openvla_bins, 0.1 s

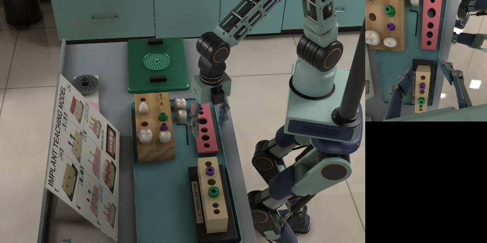R 76 13 1608, -1 71 70, 90 -29 31, 74. Camera 1318, 0 -71 -71

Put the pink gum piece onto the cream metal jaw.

127 115 146 128 137 138 137
